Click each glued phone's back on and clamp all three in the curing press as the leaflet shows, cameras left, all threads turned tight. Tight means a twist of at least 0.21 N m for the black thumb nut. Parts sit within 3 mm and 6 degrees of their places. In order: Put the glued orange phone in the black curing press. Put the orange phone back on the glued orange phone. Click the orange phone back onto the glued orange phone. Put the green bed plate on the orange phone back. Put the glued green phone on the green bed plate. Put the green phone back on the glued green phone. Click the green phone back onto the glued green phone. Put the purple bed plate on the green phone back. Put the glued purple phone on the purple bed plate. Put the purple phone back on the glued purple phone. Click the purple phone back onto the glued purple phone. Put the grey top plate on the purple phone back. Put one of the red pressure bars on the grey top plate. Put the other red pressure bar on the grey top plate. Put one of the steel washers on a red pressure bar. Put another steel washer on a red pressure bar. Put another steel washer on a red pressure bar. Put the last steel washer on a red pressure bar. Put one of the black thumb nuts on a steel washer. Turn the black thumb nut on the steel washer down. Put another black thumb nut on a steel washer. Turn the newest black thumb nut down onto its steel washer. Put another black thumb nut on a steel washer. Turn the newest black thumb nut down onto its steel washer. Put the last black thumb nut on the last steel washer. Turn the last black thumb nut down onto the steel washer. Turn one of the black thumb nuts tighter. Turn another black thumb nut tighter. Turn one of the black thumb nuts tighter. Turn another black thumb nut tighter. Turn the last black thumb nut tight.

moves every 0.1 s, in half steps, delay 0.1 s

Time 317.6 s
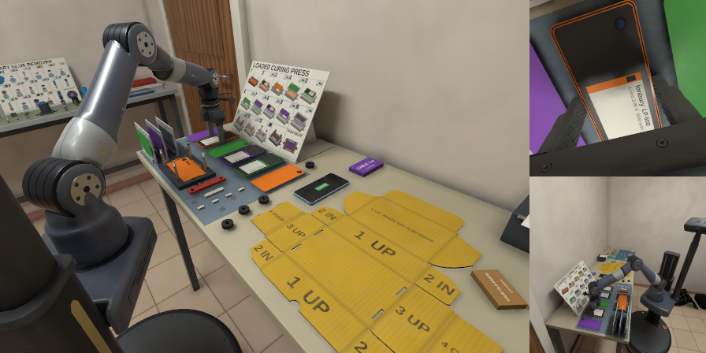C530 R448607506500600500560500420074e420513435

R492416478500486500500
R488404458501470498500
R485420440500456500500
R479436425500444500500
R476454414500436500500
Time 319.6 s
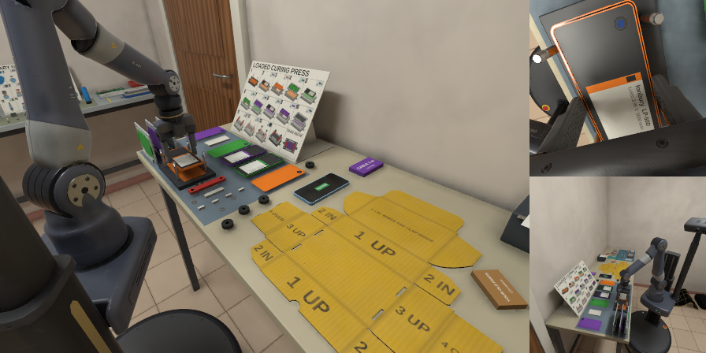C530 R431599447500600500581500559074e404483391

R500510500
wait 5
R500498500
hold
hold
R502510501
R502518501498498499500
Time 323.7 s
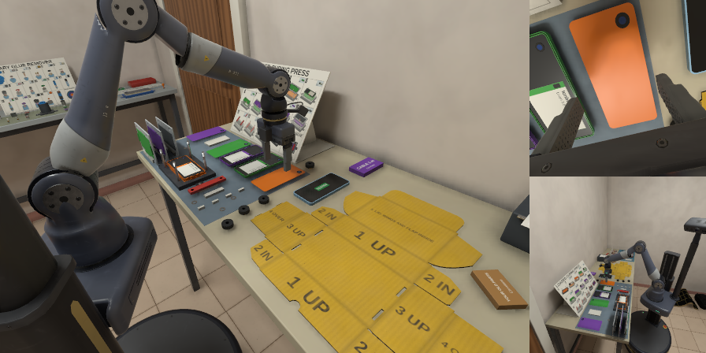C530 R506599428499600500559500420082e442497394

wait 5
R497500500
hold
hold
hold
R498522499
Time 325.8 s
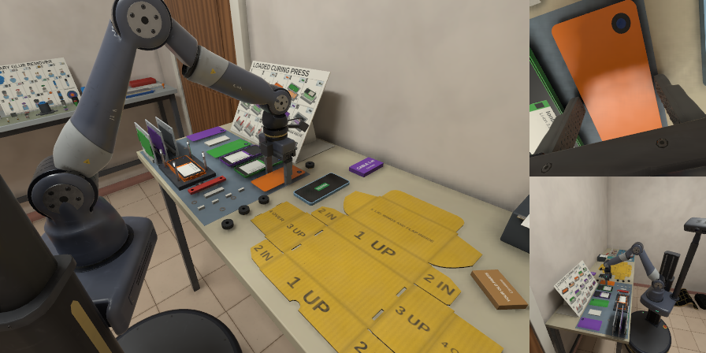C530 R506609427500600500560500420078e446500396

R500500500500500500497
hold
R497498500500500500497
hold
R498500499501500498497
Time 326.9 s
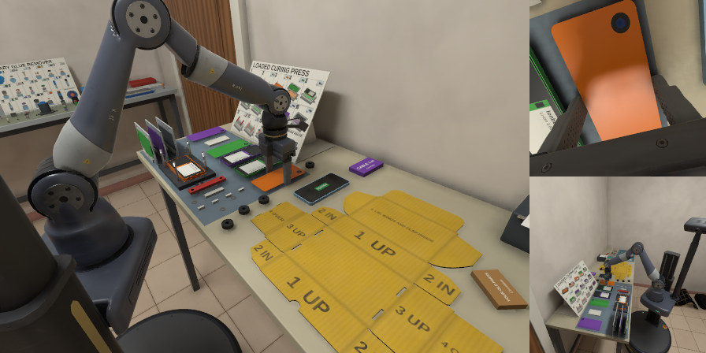C530 R506609427500600500560500420073e446500396

R451414511500472500500
R421442519500454500500
R403462525500444500500
R398474524500440500500
R397478526500438500500
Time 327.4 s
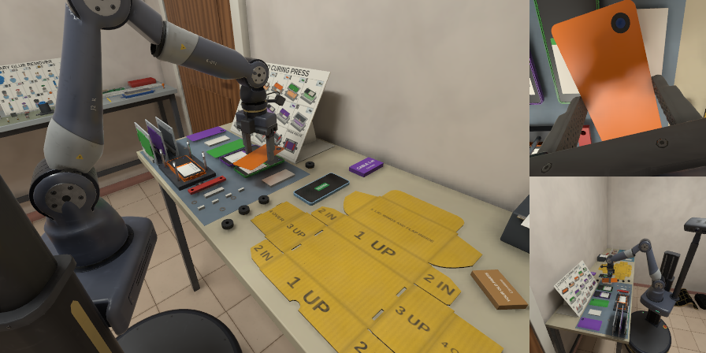C530 R490591431501600500581500442073e430490392

R396478527500438500500
R394480526499438502500
R394480526499438502500
R396480527502438501500
R396478527502438501500
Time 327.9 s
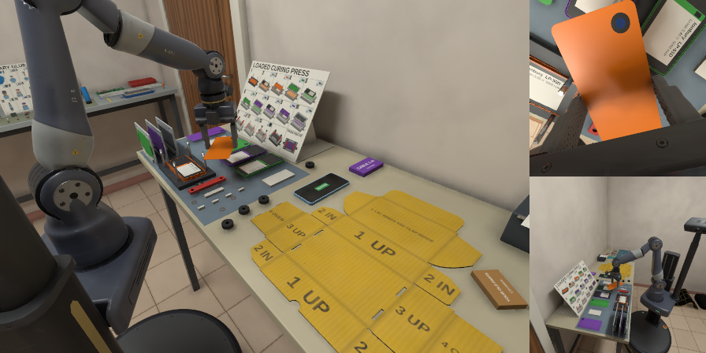C530 R462586439501600500600499497073e412483388

R396480527499438502500
R400486526499440502500
R414508521502448501500
R433534517502460501500
R461556512500478503500
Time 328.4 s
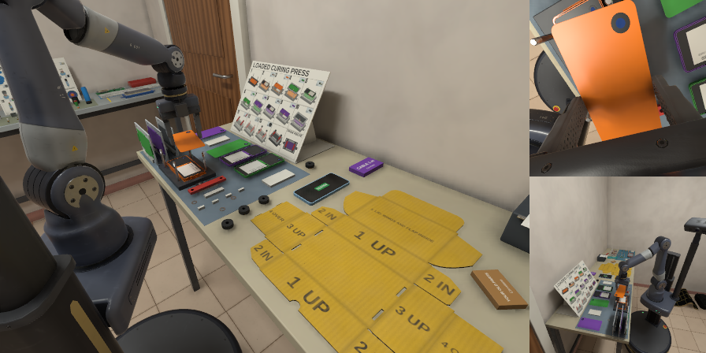C530 R436583446501600500586499551073e402481383

R485568506499492502500
R497572500
R500566500
R501540498
R501514498
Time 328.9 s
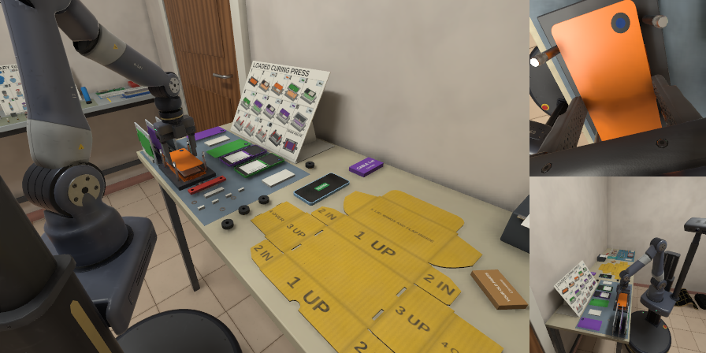C530 R430600448500600500580500560073e405483393

hold
hold
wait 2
R503498500
hold
hold
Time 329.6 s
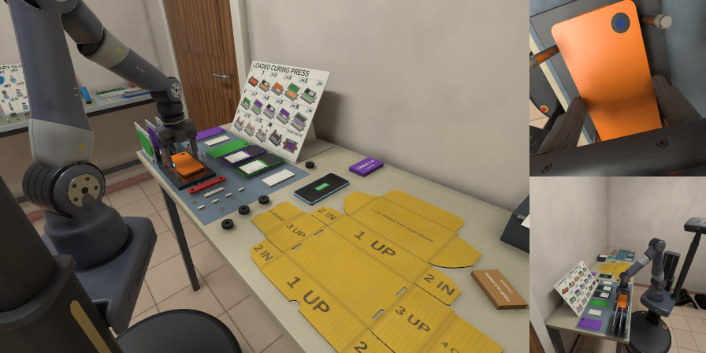C530 R431602448500600500580500559073e406484394

hold
R498508499
R498516499
R500516500
R500510500
hold
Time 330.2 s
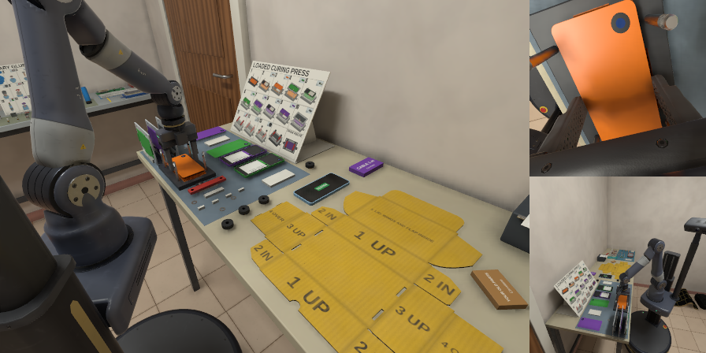C530 R431604448500600500580500559073e407484396

hold
R500500500500500500509
hold
hold
hold
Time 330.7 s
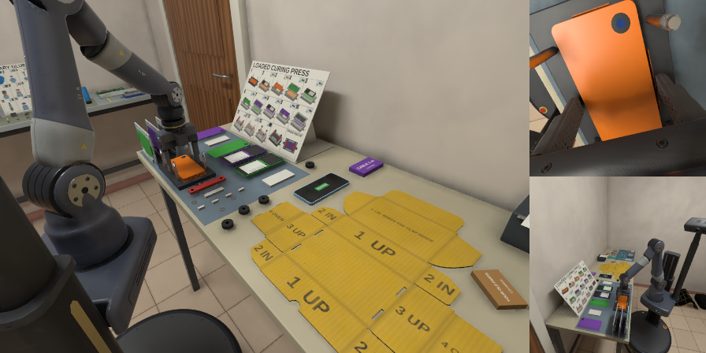C530 R431605448500600500580500559082e407484396

hold
R501492498
R501484498502500501474
R500488500
R499496502500500500500
hold
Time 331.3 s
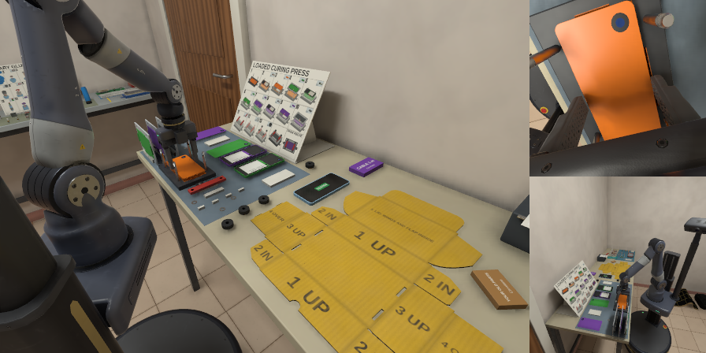C530 R431603448500600500580500559067e406484395

hold
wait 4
R501506498
R501514498
R500518500
R500518500
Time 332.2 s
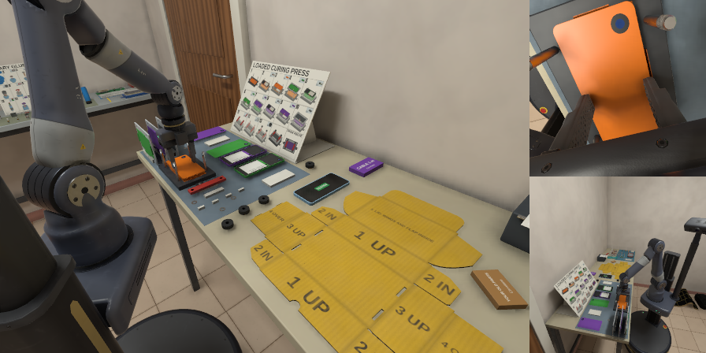C530 R431605448500600500580500560056e407484396

R500526500
R500532500
hold
R498532499
hold
hold
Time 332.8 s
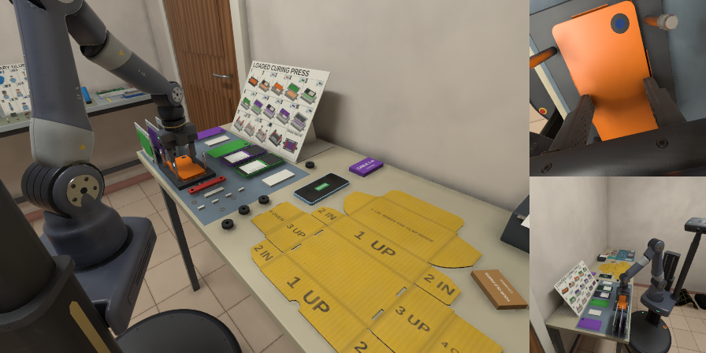C530 R431605448500600501580500560056e407484397

R498512499
R497490500
R489454504
R481422510
R466418516
R452426522
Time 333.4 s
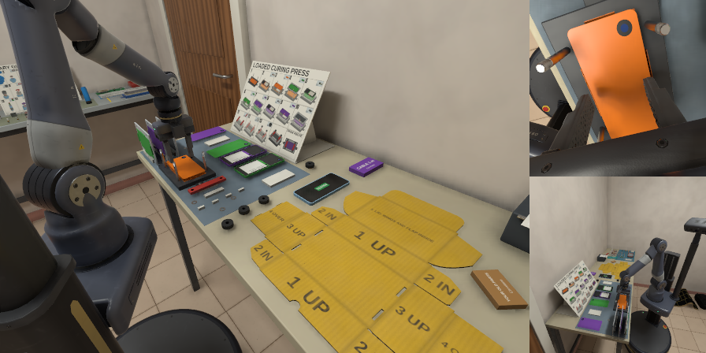C530 R429598449500600500580500560056e404483390

R441440529
R435448534
R429452537
R428454536
R429458534
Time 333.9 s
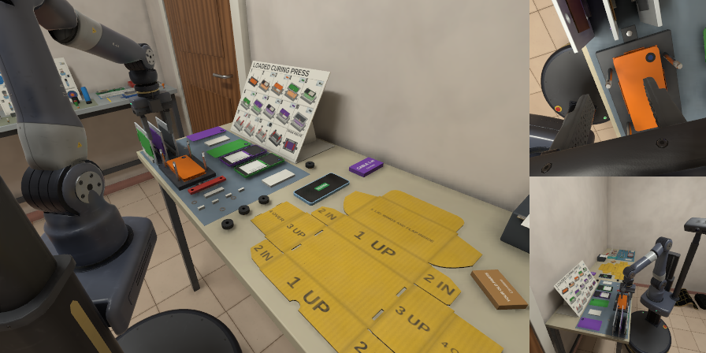C530 R413579457501600500580499559056e398481385

R428456536
R428456536
R435460534
R459476520
R486492507
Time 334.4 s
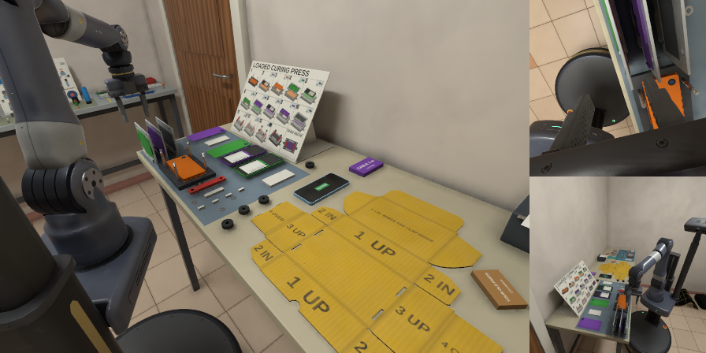C530 R394568467501600500581499559056e395481388

hold
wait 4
R501500498
hold
hold
R498512512500500500462
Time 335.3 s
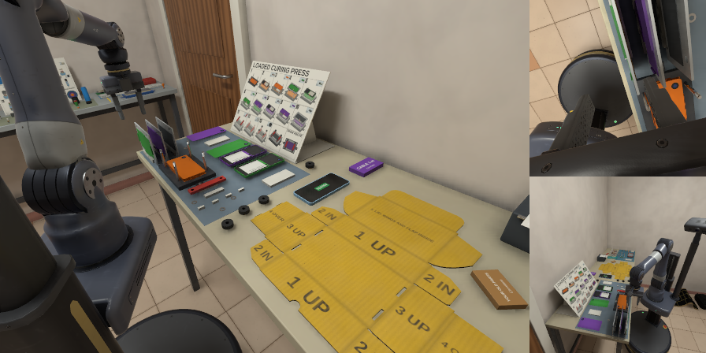C530 R392567468500600500580500559056e394482388

R495524525
R493530530
R493528530
R493526530
R494528529
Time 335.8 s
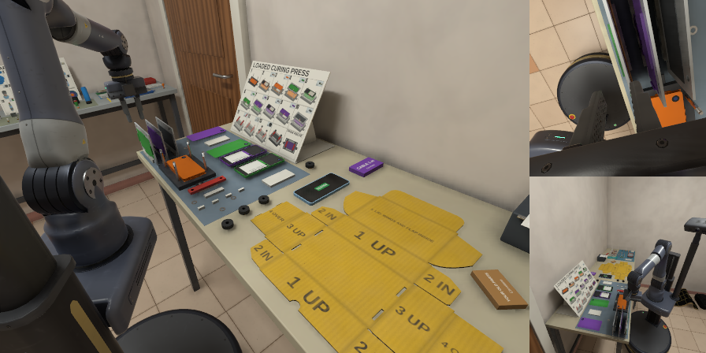C530 R390572474500600500580500559024e394484396

R494528526
R493528523
R497528513
R500530506
R502528501
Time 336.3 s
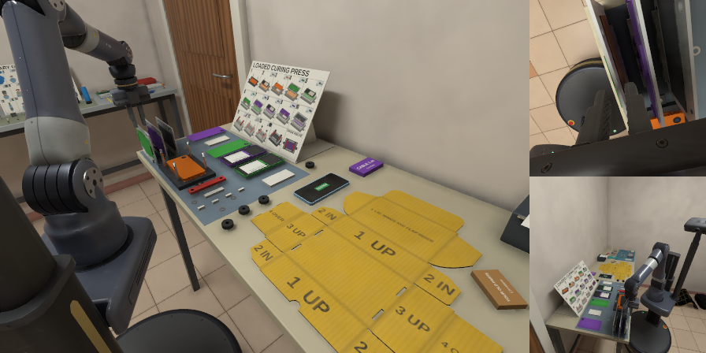C530 R389580481500600500580500559018e393487405

R501526498
R500516497
hold
hold
hold
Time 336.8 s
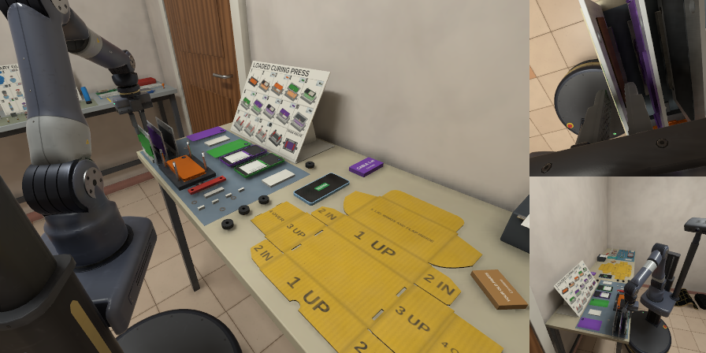C530 R388586481500600500580500559018e393488407

hold
hold
hold
R500498500
hold
R501498498
hold
R501498498500500500482
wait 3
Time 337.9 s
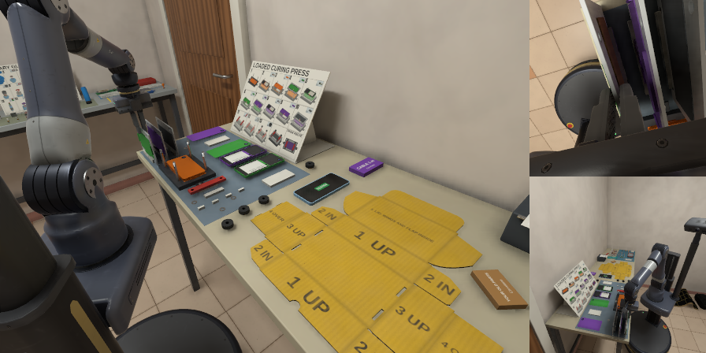C530 R388585481500600500580500559004e393488407

hold
hold
R500472497498498499500
R496440492495494496500
R491416474488484490500
R486412457477472483500
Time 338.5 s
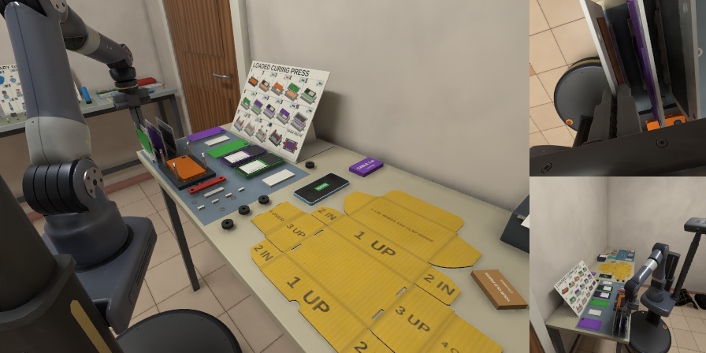C530 R388579480502600498579500561003e392487405

R490418450470460477500
R500434448462454473500
R514458449459450471500
R524478453460450469500
R527484455460450469500
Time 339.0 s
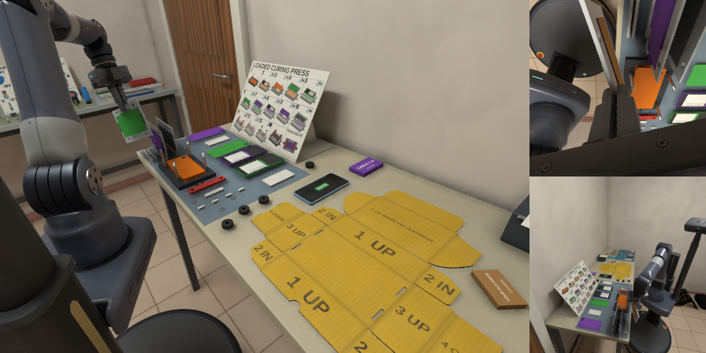C530 R387561468528593475553507585003e388486403

R528486458459450471500
R531488460458450470500
R531492463460450469500
R530496465460450469500
R530498468460450469500
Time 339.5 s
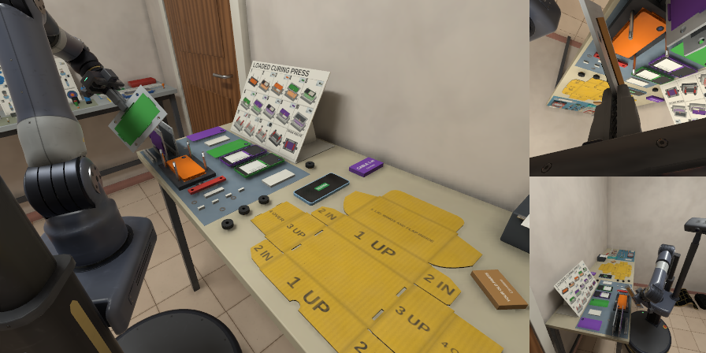C530 R395558457566568466515532594003e383487403

R530500470460450469500
R530504473460452469500
R530510473459450468500
R529514478459452471500
R528518479461452472500
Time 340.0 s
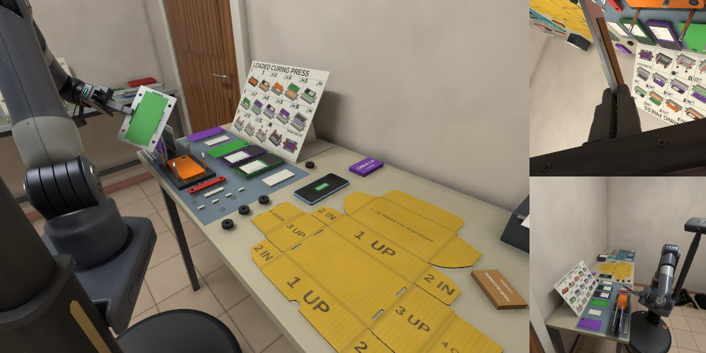C530 R403559449593534486488565575003e379487400

R528522482462452471500
R528524482460452469500
R527526481460452469500
R524526481462452471500
R524528481462452471500
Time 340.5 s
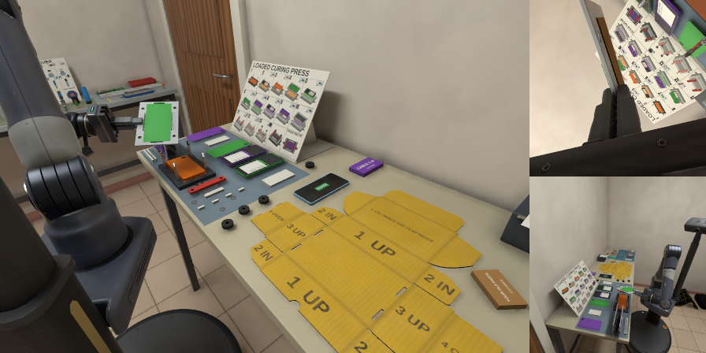C530 R409565445598510519483590541003e375487399

R524530481460452469500
R521528484462454471500
R513516490477472483500
hold
R501500498
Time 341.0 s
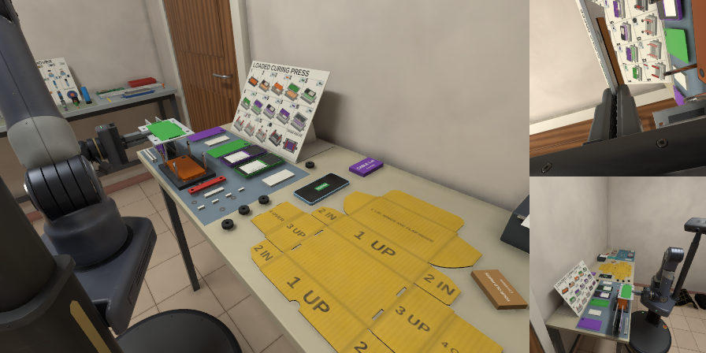C530 R415573441580500560499600501003e370489402

hold
R501498498501500498500
R504500501
R516520503
R529544503501500498500
